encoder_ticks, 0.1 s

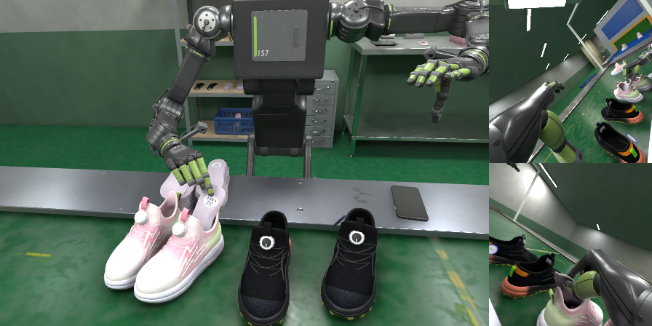R joints 12 29 -17 97 80 -30 -38, 545 -134 120, 45 52 -73, 65 37 67, 0, tips 16 40 124, 17 52 125, 7 45 63, -10 43 56, -22 42 51. L joints 39 91 -48 110 165 -26 -83, 470 307 295, 45 -44 -77, -54 56 -63, 96, tips 15 36 106, 21 -130 107, 4 -130 108, -13 -131 104, -31 -124 84. Torso joints 442. Camera 1147 40 513, -88 -13 -46, -13 99 -3
2189,2380,1855,3154,2953,1710,1618,0,16,40,124,17,52,125,7,45,63,-10,43,56,-22,42,51,2486,3086,1506,3296,3920,1751,1109,96,15,36,106,21,-130,107,4,-130,108,-13,-131,104,-31,-124,84,442

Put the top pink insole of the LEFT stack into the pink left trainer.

2140,2340,1880,3163,2955,1790,1606,0,23,69,110,22,26,111,7,45,63,-11,43,56,-22,41,51,2486,3085,1507,3296,3919,1751,1109,96,15,36,106,21,-130,107,4,-130,108,-13,-131,104,-31,-126,84,442
